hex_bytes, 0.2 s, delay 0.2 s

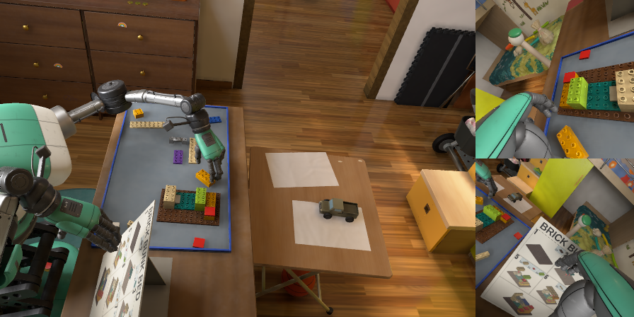R -240 789 504, 0 100 0, 100 0 3, 96, tips 15 -12 123, 21 106 124, 4 106 125, -13 107 122, -28 104 102. L 8 967 897, 2 100 4, -62 -2 79, 74, tips 15 -2 124, 24 -92 125, 6 -91 125, -10 -40 66, -22 -39 60. Base. Camera 1821, 8 71 70, 99 -11 0

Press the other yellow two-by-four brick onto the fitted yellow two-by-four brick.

8008008008008008000008008008008008008008008008008008008008008008007DB82486A81283276139B800800800800800800800800800800800800800800800800800800
